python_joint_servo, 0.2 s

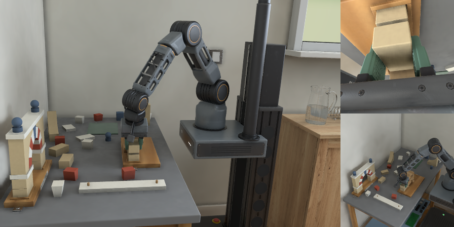R joints -35 33 108 -16 50 -43, 423 204 77, 0 -26 -97, 100 0 0, 40. Torso joints 466. Base. Camera 504 1375 510, -18 -95 -25, -98 17 5
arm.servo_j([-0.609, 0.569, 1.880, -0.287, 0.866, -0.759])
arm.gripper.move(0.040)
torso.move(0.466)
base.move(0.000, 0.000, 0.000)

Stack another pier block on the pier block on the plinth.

arm.servo_j([-0.608, 0.586, 1.877, -0.299, 0.860, -0.750])
arm.gripper.move(0.030)
